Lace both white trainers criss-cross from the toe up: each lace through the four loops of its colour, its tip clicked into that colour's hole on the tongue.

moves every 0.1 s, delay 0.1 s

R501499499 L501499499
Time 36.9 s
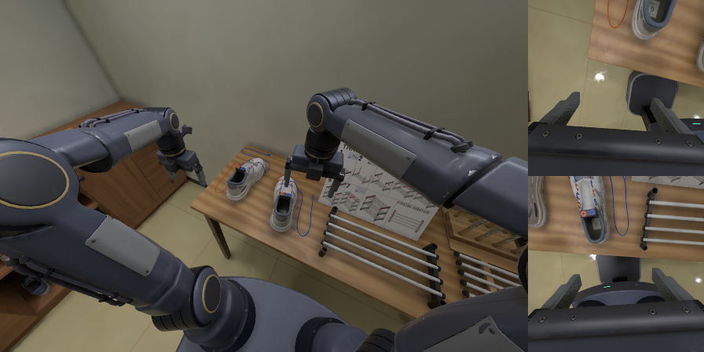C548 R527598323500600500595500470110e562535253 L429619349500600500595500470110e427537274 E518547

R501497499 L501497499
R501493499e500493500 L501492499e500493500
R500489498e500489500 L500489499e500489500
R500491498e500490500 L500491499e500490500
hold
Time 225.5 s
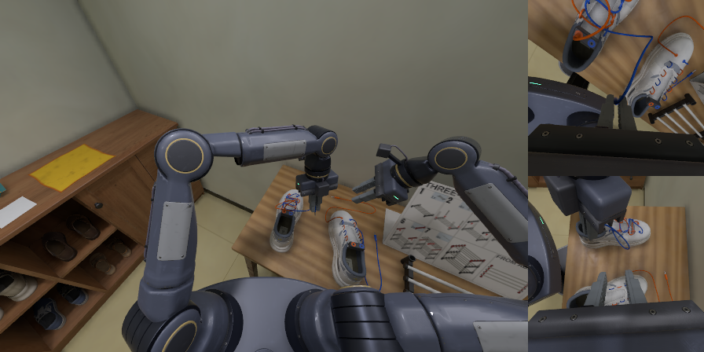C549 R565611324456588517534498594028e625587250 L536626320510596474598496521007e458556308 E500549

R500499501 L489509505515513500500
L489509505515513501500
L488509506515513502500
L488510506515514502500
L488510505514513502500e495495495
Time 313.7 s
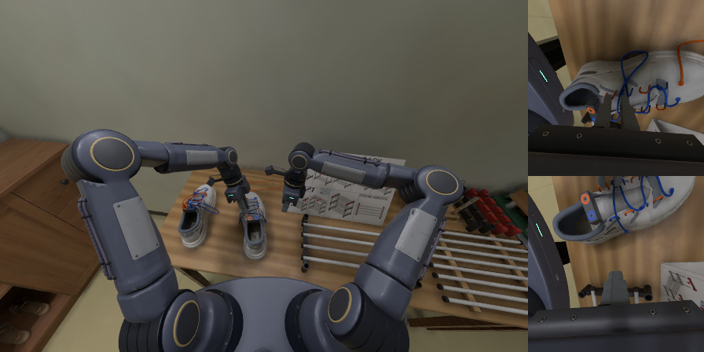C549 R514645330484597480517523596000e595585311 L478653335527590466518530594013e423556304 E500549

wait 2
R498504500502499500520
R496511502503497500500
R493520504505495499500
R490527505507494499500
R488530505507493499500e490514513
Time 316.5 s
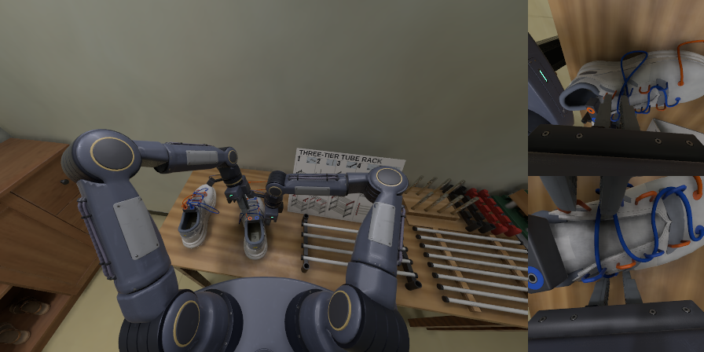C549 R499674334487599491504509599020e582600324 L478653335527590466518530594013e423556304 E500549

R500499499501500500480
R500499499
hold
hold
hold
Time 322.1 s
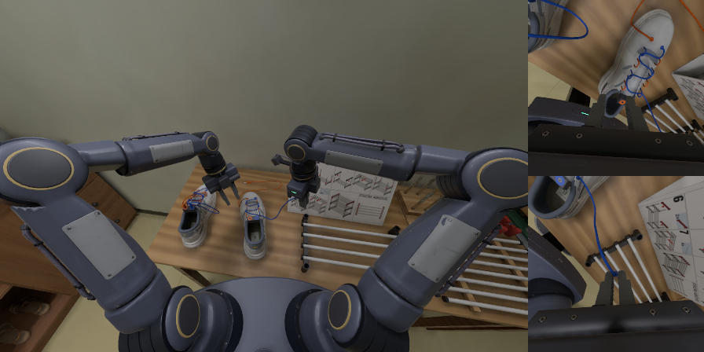C549 R528624324517598490556498583008e587556293 L468636335528593477584488553030e412549289 E500549

R483502497504511504500 L495497495508518496500
R483502498504511504500 L495497495508518496500
R483501498504510504500 L495497495508518496500
R483501497504510504500 L495497495508518496500
R483502497504510505500 L495497495508518496500
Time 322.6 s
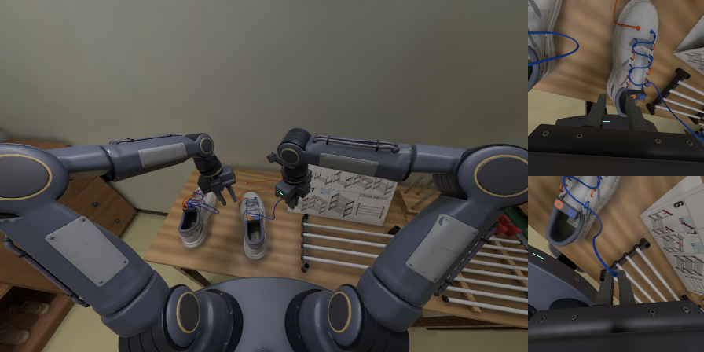C549 R519624323509599495571497570008e584554293 L465635333528594481595476521030e409548284 E500549

R483502497503510505500e496500503 L496498494508518497500
R483502498503510505500e496500504 L496497495508518497500
R484502498504510504500e495499503 L495497495508518497500
R485504498504511503500 L495497495508518497500
R487505498504511502500 L495497495508518498500
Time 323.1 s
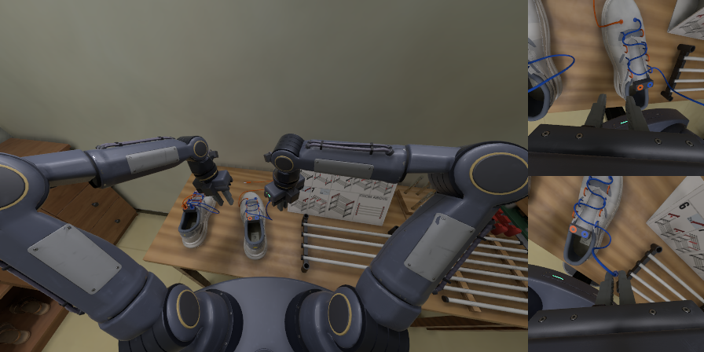C549 R510626322501600500583499556008e581553294 L463634331528595486594470485030e406547279 E500549

R488506500505510502500 L496497495508518498500
R489507500506510502500 L496497495508518498500
R489507499506510502500 L496497494508518498500
R489507500505510502500 L495497494508518498500
R489507500505510503500 L495497495508518498500
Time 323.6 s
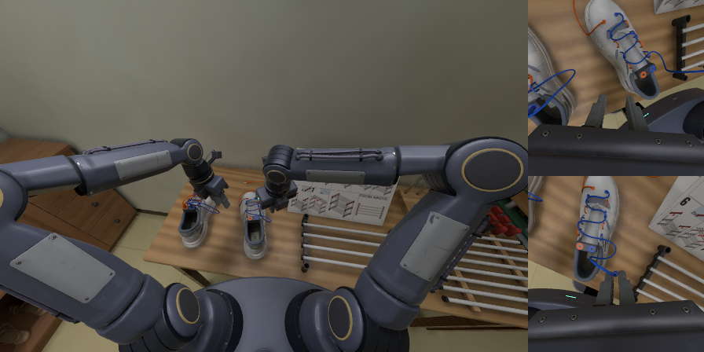C549 R504630322499600509592498539008e577551294 L460633328528595490583471452030e405545274 E500549

R489507500505510503500 L496497495508518498500e495500491
R489506499505510503500 L496497495508518498500e496500491
R489507499505510502500 L495497495508518499500
R490508500505509502500 L495497495508518499500
R490508500505508502500 L496497495508518499500
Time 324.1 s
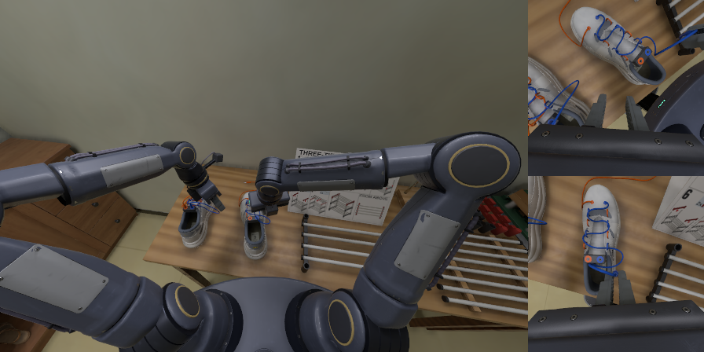C549 R498634323497598518598499522008e572549295 L458631326529596495561478424030e404544268 E500549

R490508501504507501500 L496497495508518499500
R490508501504506501500 L496497494508518500500
R491508501504506501500 L495497495508518500500
R491509500504506500500 L496497495508519500500
R491508501504506500500 L496497495508518500500
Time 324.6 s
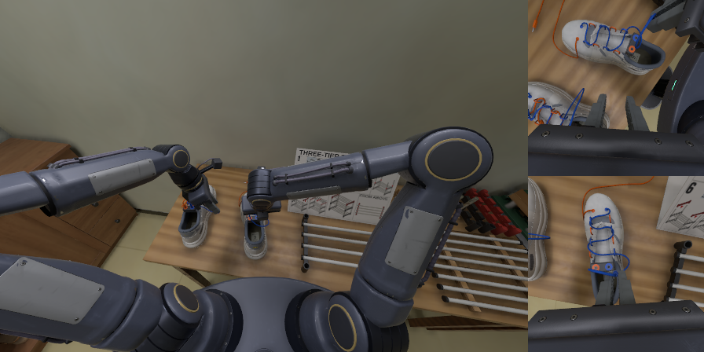C549 R493638324498597526600500510008e565549298 L455630324529596499533490406030e405542262 E500549

R492507501503505501500 L496498495507516500500
R494505501502504501500 L497498496506512500500
R497504500502503500500 L499498497504509500500
hold
R500500499
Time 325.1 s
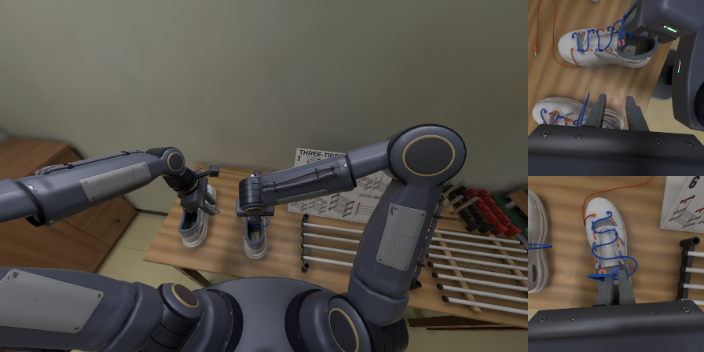C549 R489642324500595530600500502008e559550301 L454629323529596502510499401030e408540256 E500549

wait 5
R502499499 L502499498
hold
hold
hold
R500502498
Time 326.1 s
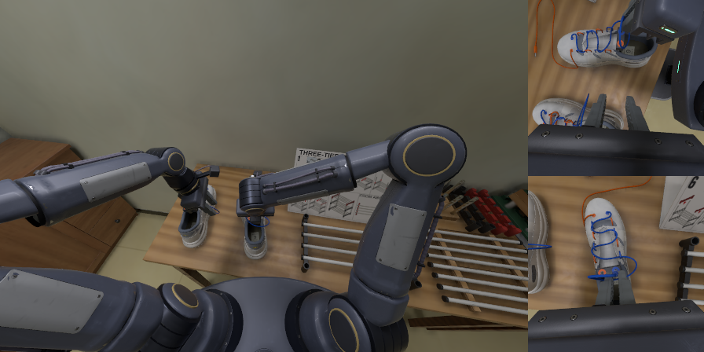C549 R489642324500595530600500502008e559550301 L454629322529596502511499401030e408540256 E500549

R500505497
R500506498e499504505
R500505499e500504505
R500503499
R501502500
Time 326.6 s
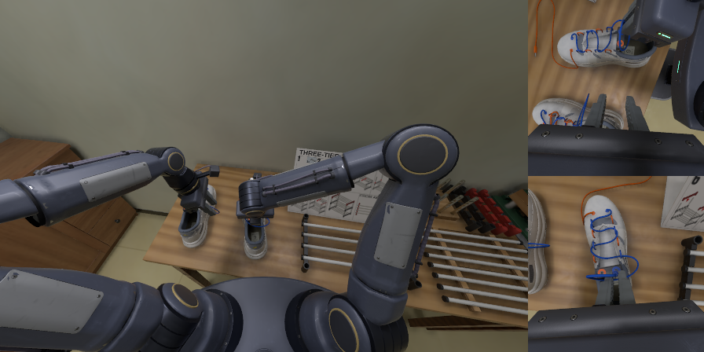C549 R489644324500595530600500502008e558551302 L454629322529596502511499401030e408540256 E500549

R500501500 L500499499
R500501501
R500501501
R500500501
R500501501
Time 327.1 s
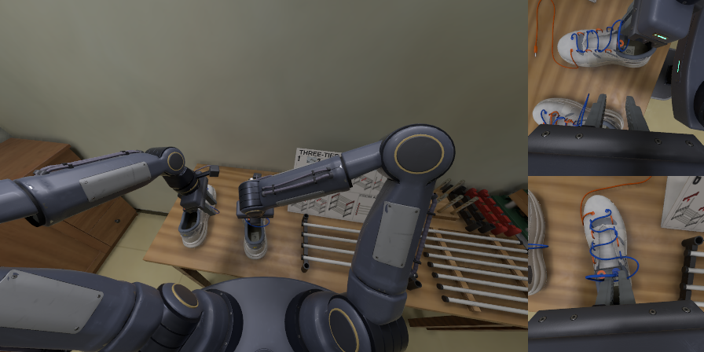C549 R489645325500595530600499502008e558551303 L454629323529596502511499401030e408540256 E500549

R500502500
R500504499
R500504499
R500504499
hold
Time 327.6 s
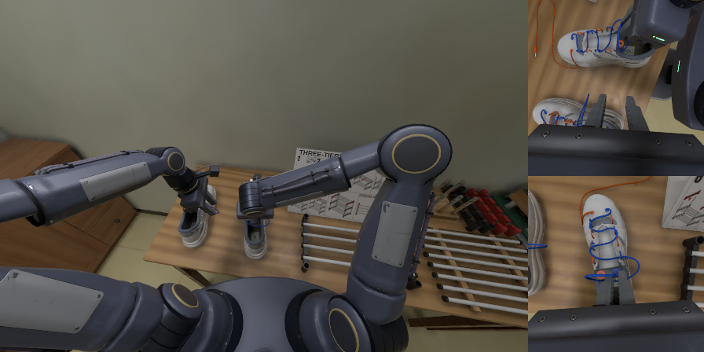C549 R489646325500595530600499502007e557552304 L454629323529596502511499401030e408540256 E500549

hold
R500506499
R500509499
R500511499
R500511500
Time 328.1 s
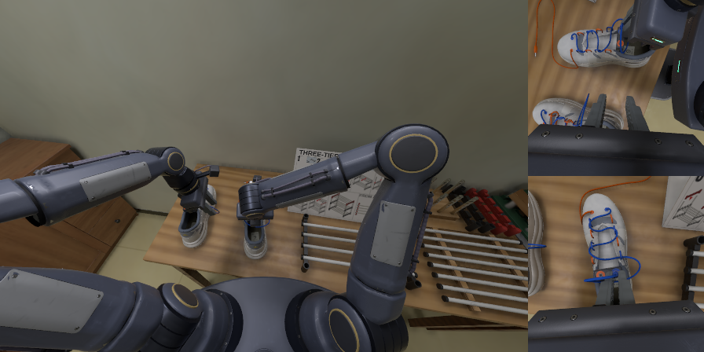C549 R489647325500595531600499502007e557552304 L454629323529596502511499401030e408540256 E500549

R500510500
R500511500
hold
hold
R500510499498500501500
hold
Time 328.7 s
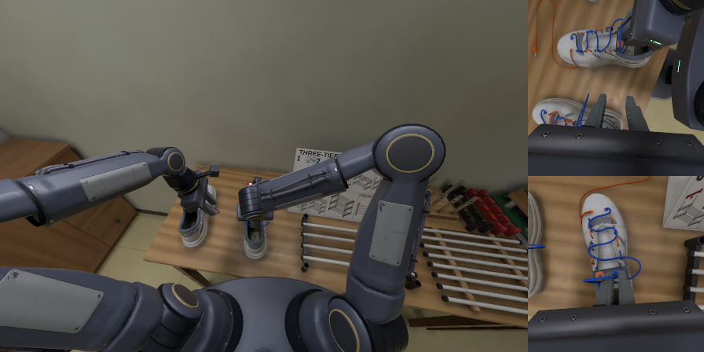C549 R489648325500595532600499502007e556552305 L454629323529596502511499401030e408540257 E500549

hold
R500506499
R500503499
R500500499
R500499499
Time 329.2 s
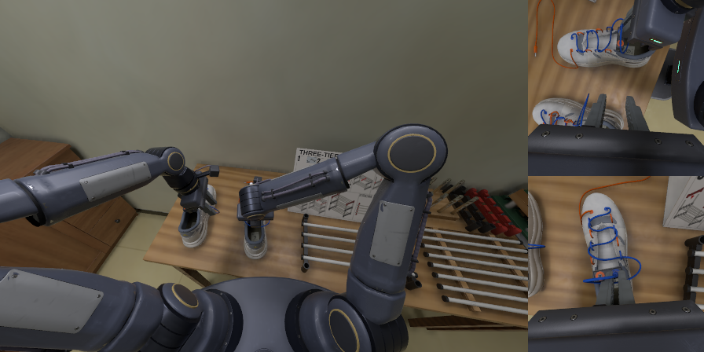C549 R489648325500595531600500502007e556552304 L454629323529596502511499401030e408540256 E500549

hold
R500501499500500500511
hold
hold
hold
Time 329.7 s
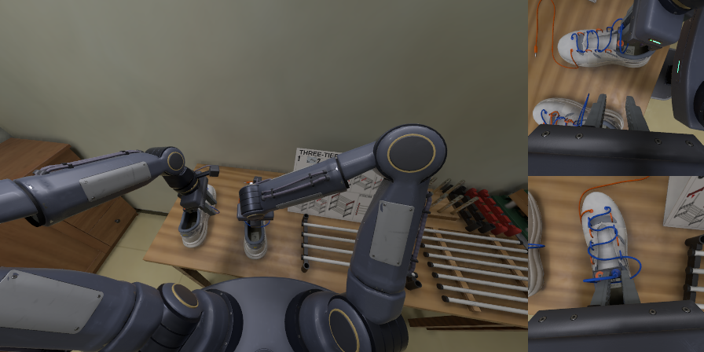C549 R489648324500595531600500502018e556552304 L454629323529596502511499401030e408540256 E500549

hold
R501496498
R501491496
R500485494
R499480492e506494492
R498476490
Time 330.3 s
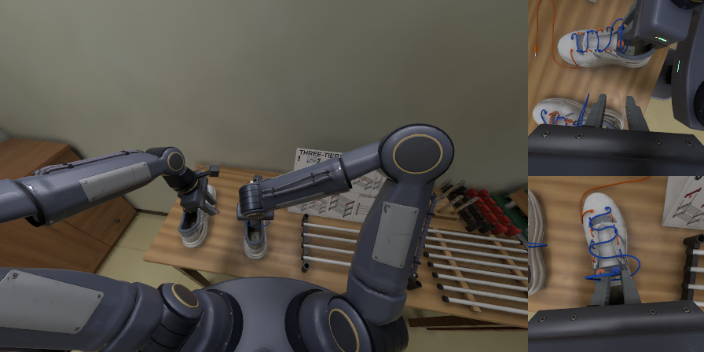C549 R489645323499595531600500502018e557551302 L454629323529596502511499401030e408540256 E500549

R497473488
R496476488
R497483491
R499491495
hold
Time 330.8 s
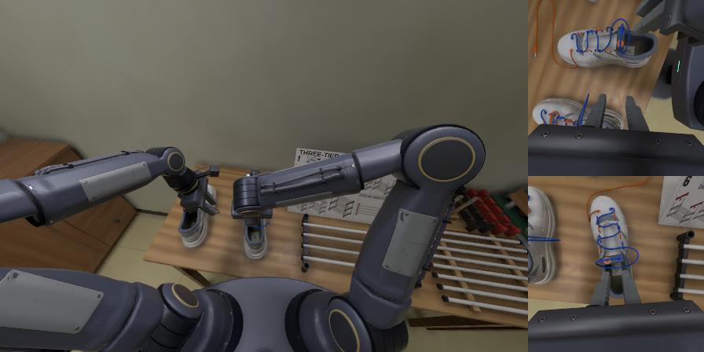C549 R487634319499595531600500502018e559547297 L454629323529596502511499401030e408540256 E500549

hold
hold
hold
R502500501499498500495 L504502506500500501500
R504501504498495500500 L508504515500500503500
R508503509496490500500 L513508529500500506500
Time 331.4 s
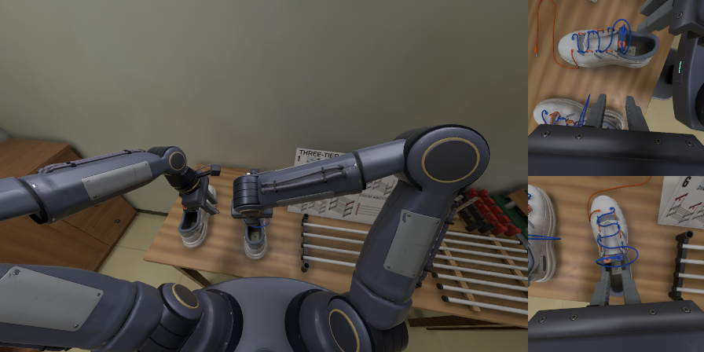C549 R488633319499595530600500504018e560546297 L455630325528596502510499401030e407540258 E500549

R511504511495486500500 L517511540500500508500
R513504512494484501500e523512507 L520515546500501509500
R513504513494483501500 L520517548500500509500
R514504513495482501500 L517518549500500509500
R513504513495482502500 L514520549500500510500e524530557
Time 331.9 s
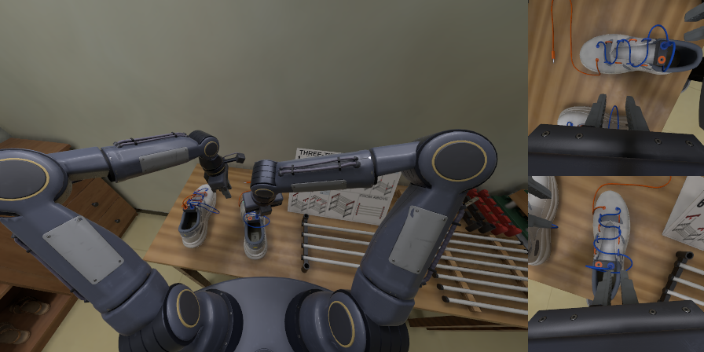C549 R493635325492598519595502530013e569551299 L464637346514599501510500401030e404553288 E500549

R513505513495482502500 L510523550500500510500
R513505513495482502500 L508525550500500510500
R513504513496482503500 L507526551500500510500
R514504513496482504500 L507525550500500509500
R514504513496482504500e520523510 L508527548500501509500
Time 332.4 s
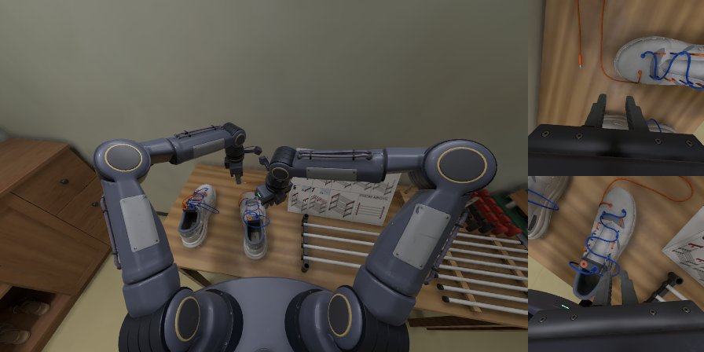C549 R500638332483598507581510558013e580559302 L469650372497600499510500400030e419569313 E500549

R513504514497482504500e518525511 L509529545500501509500
R513505514497482504500 L512534538500500509500
R512504513497483505500 L512536530500500508500
R512504513498483506500 L510537519500501506500
R513504513498482506500 L506536511
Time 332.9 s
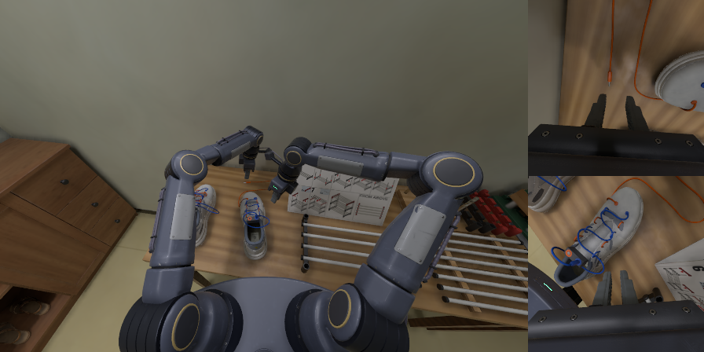C549 R507640340475597494558520579013e589571306 L474667392481598498509500400030e442589328 E500549

R513504513498482506500 L502527504501500501500
R512503513498483507500 L499517501
R512503513499484507500 L499508499
R511504512499485507500e506525508 L499502499
R508502509500488505500e504521507
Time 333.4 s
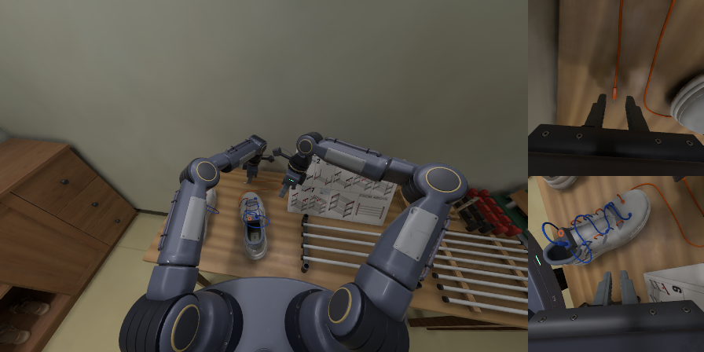C549 R513642347467593482528528592013e594583309 L475678394479598498509500400030e448598331 E500549

R505502506500492503500e502514505
R502500502
R500500500500499501500
hold
hold
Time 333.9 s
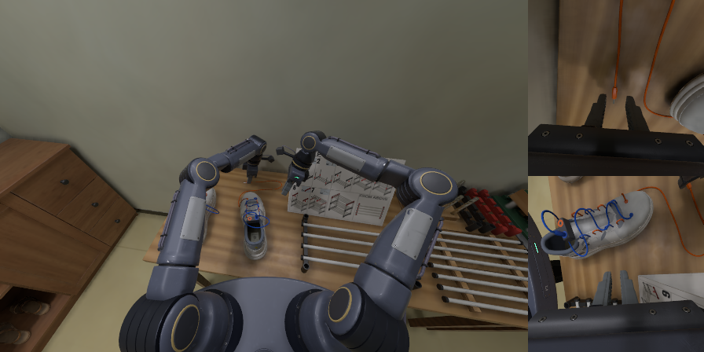C549 R515643349464591478517530594013e596589311 L475678394479598498509500400030e448598331 E500549

hold
hold
R498499498 L499499499
L498499499
R498499499
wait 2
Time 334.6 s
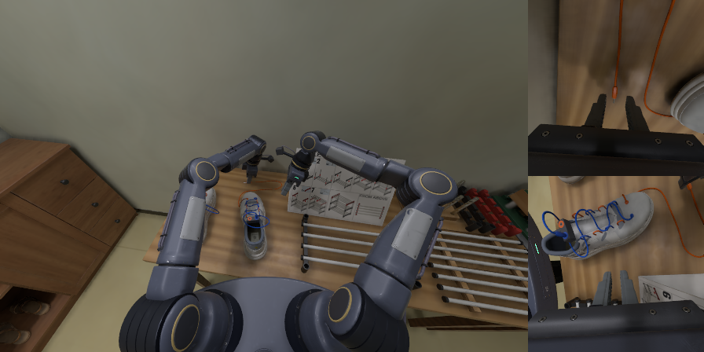C549 R515643349464591478517530594013e596589311 L475678394479598498509500400030e448598331 E500549

hold
Le497507501
Le493512502
Le492514502
Le495514503
Le496512502
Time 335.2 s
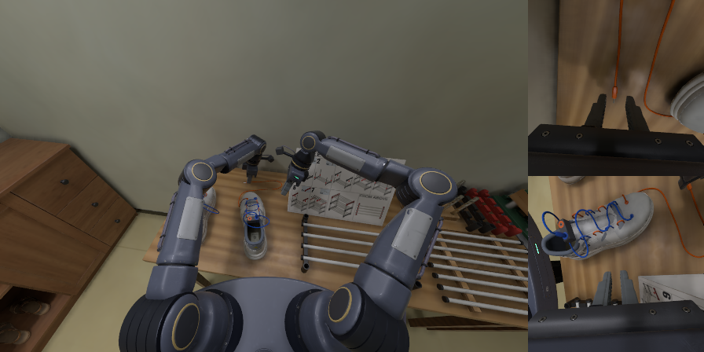C549 R515643349464591478517530594013e596589311 L475677394479598498509500400030e445601331 E500549

hold
hold
hold
L501503500500500500487
L502507500
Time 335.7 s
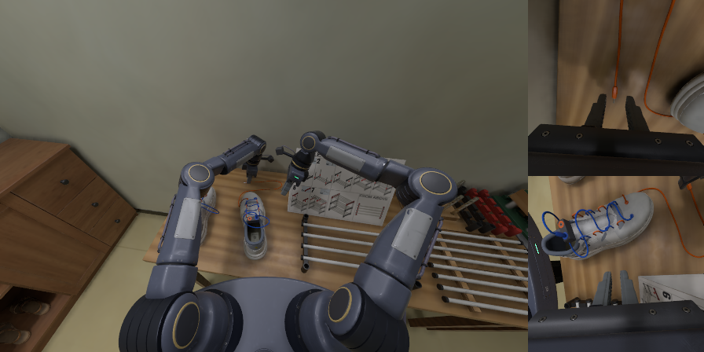C549 R515643349464591478517530594013e596589311 L475678394479598498509500400030e444604332 E500549

L503510500500499500500
L502511500
L501511500
L499509500
L499505499
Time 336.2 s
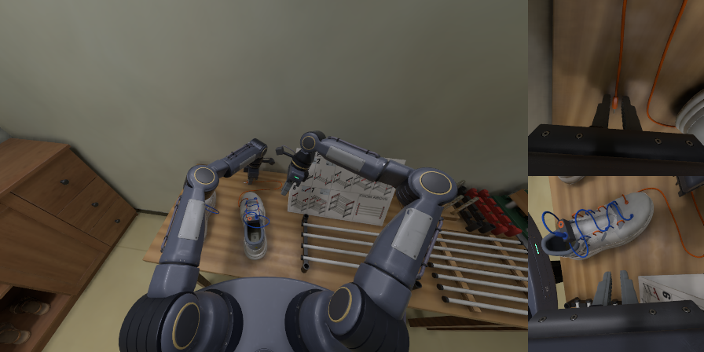C549 R515643349464591478517530594013e596589311 L476683395479598498510500400017e446608332 E500549

hold
hold
L500501499500500500484
hold
hold
hold
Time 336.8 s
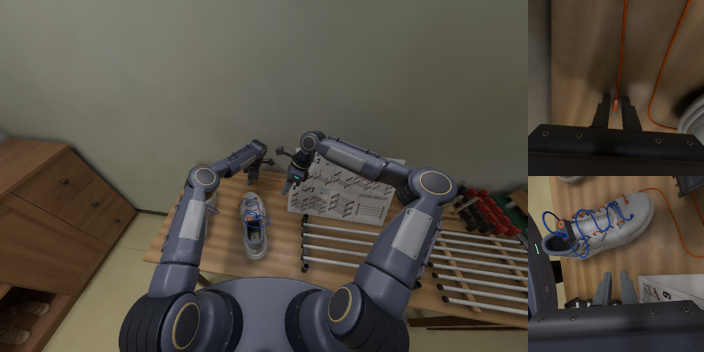C549 R515643349464591478517530594013e596589312 L476684395479598498510500400017e447608332 E500549

L499501499
hold
L499500499
L496495498502498500500e492499500
L493488497504496500500
L488477495507492500500
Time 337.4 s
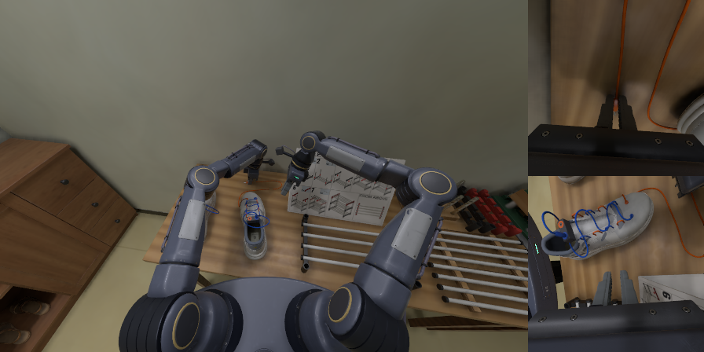C549 R515643349464591478517530594013e595589311 L476684395479598499511501401008e445608332 E500549

L484469493509488500500
L479465491509485499500
L477464489507483497500
L476464488506481496500
L476465487506481496500e470475485
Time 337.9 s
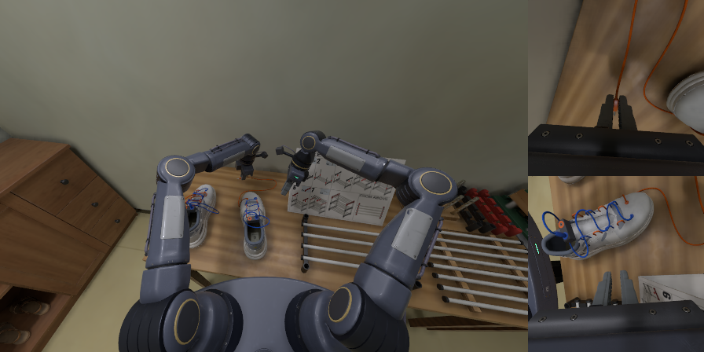C549 R515643349464591478517530594013e596589311 L467669392480598508532514406008e430593328 E500549

L476465487506481496500e472477484
L476466488505482496500
L479465487504482496500
L483465486504481495500
L490466484502481495500
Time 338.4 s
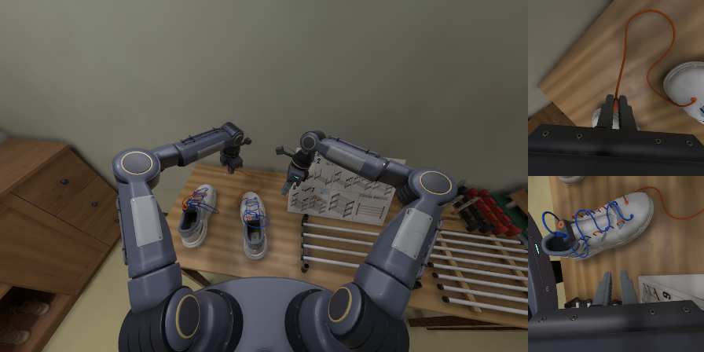C549 R515643349464591478517530594013e596589311 L455651386484598512562519424008e416579319 E500549

L493467483501482494500
R500499499 L497466482500482494500e491484485
L498466482500481494500e492486486
L498466482499481494500
L498467482499482494500
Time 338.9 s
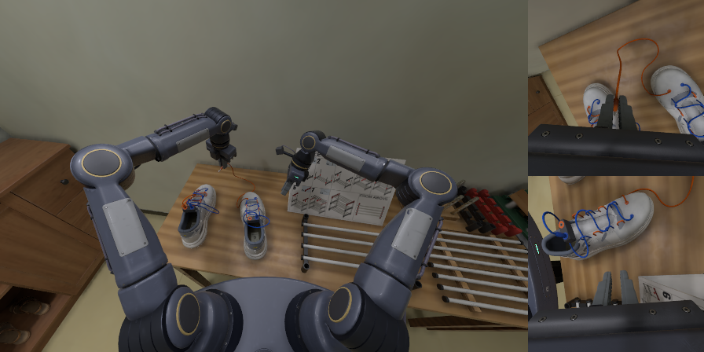C549 R515643349464591478517530594013e596589312 L452634377490599510586513450008e410569309 E500549

L498467482498482495500
L498466481498481495500
L499469482498481495500
L499474484498481495500
L500486487498481495500
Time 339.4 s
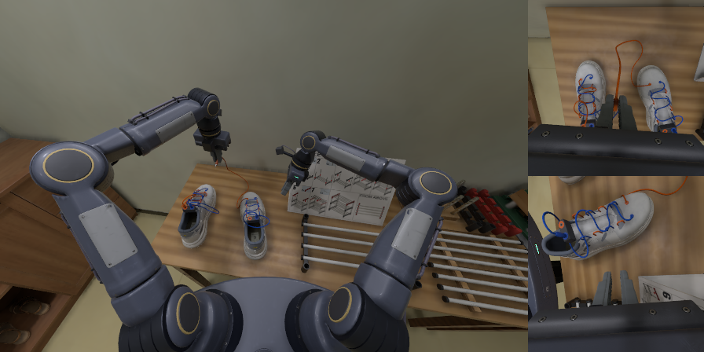C549 R515643349464591478517530594013e596589312 L451617369497600505598504481008e409560300 E500549

L500497490498481496500e496499496
L501509493497481496500
L502516495497481496500
L502519496497481497500
L503518496497481497500
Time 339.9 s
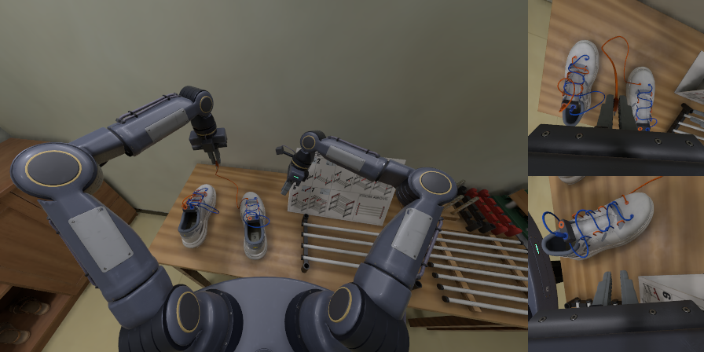C549 R515643349464591478517530594013e596589312 L452617364504600501599496516008e407558297 E500549

L503518496496481497500
L503518496496481497500
L502519495496481498500
L502519495496481498500
L502518496496481498500
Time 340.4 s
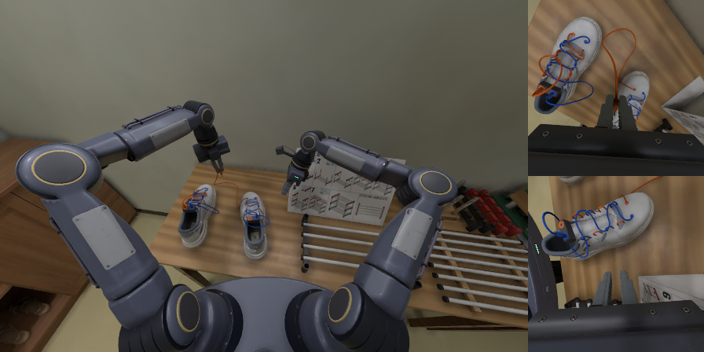C549 R515643349464591478518530594013e596589312 L453627362509599496587494548008e407559298 E500549

L503518496496481498500e497506505
L503518496496481498500e497507505
L503518496495481498500
L503518495495482499500
L505518495495482500500
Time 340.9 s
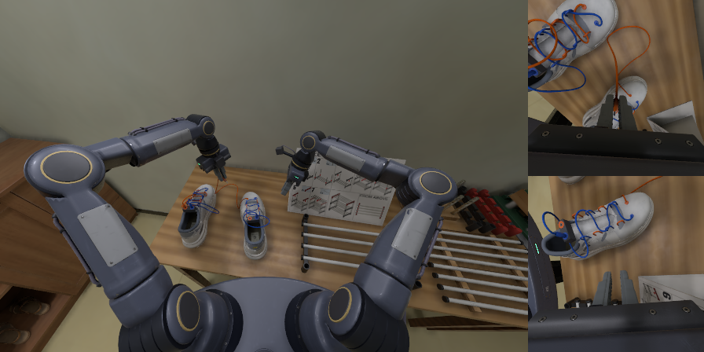C549 R515643349464591478517530594013e596589312 L455637361515599492565496576008e406562300 E500549

L509518495495484503500
L514518494493486507500
L519518494492488511500
R500500499 L523518494492488514500
R499504499 L525518494493489515500
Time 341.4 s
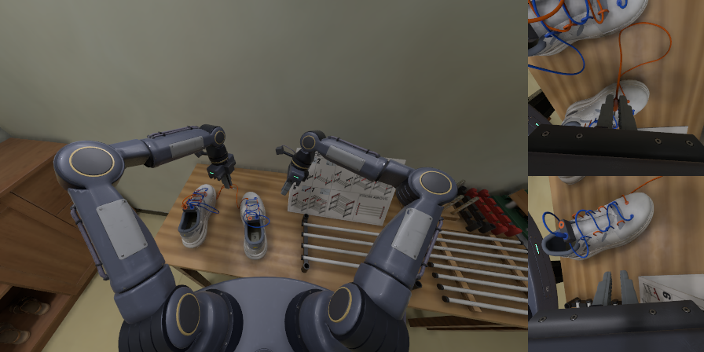C549 R515643349464591478518530594013e596589312 L460646359509598484541510590008e412564306 E500549

R498510498 L524518493494490514500e534514524
R496519498 L524518493495491513500e532516522
R494526498 L522518494496492510500
R493529498500500499500 L520517495497495506500
R493528498 L517515495499498503500
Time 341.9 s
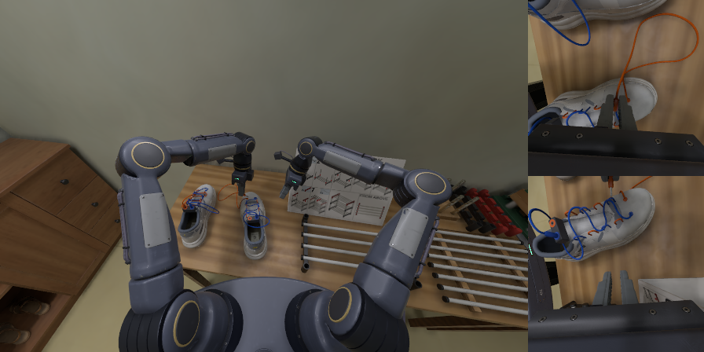C549 R513650349464591478517530594013e595592313 L473656356490596474520528594008e429570318 E500549

R495522498 L512511496
R497515498 L507506497
hold
R499501500 L500500499
hold
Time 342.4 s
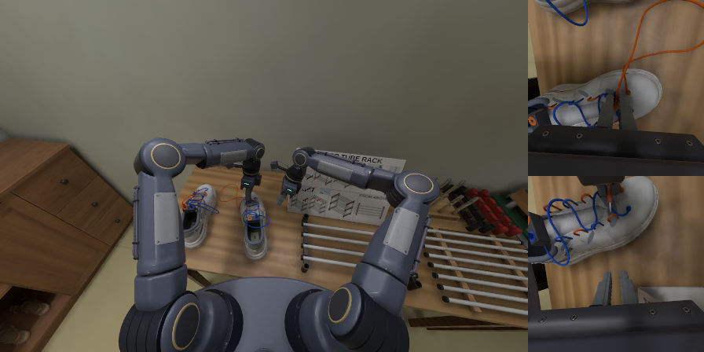C549 R511660349465591477518530594013e594596315 L478662354487595472518530594008e434573320 E500549

hold
R500500499
hold
hold
R501500499
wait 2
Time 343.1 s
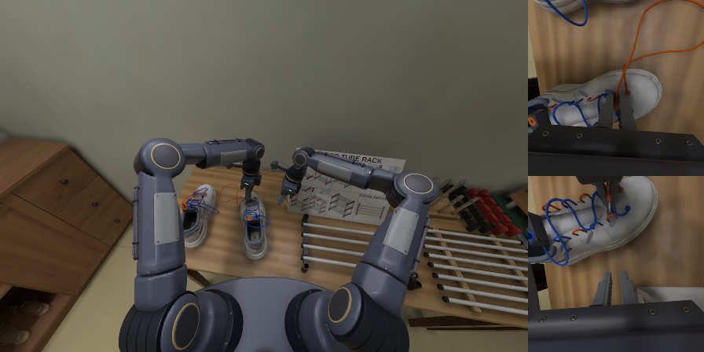C549 R511661349465591478518530594013e594596315 L478662354488595472518530594008e434573321 E500549

hold
R494500501500501502500 L502500499499499499500
R488500503501502504500e498509504 L504501499499499498500
R482502503501502507500e498514505 L505502499499498496500
R478504501502502508500e499515504 L505502498499498493500
R475505501502503509500 L505503497498497491500
